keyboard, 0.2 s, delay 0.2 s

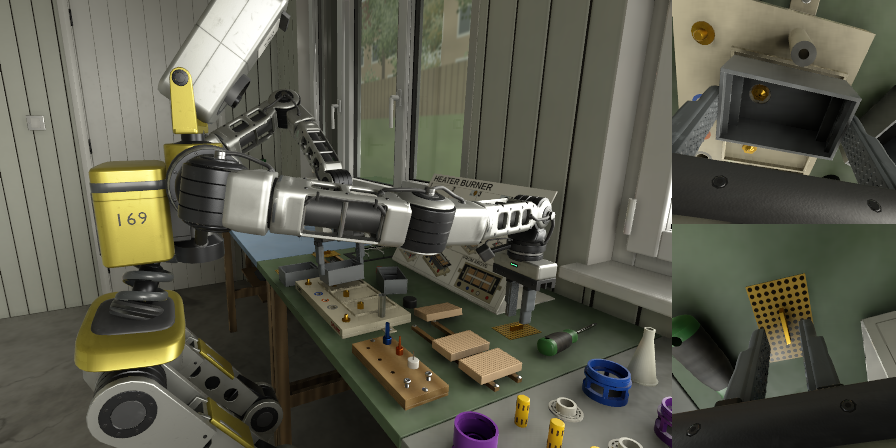R 365 360 719, -1 100 -1, -36 0 93, 26. L 11 330 923, 5 100 -4, 90 -3 43, 96. Base. Camera 398, 0 23 97, 100 1 0

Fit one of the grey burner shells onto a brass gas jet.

L> f2 x6
